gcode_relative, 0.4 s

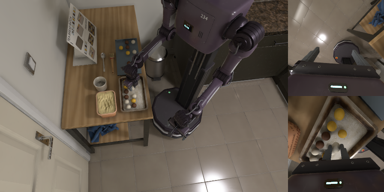R 398 -197 859, 0 0 -100, -100 -8 0, 27. L 423 240 911, 0 0 -100, 0 -100 0, 110. Base. Camera 824 379 2014, -33 -36 -87, -74 68 1

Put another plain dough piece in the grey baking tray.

T1 G91 G1 X0.0 Y0.1 Z-15.7 A0.0 B0.0 C0.0 S25.0
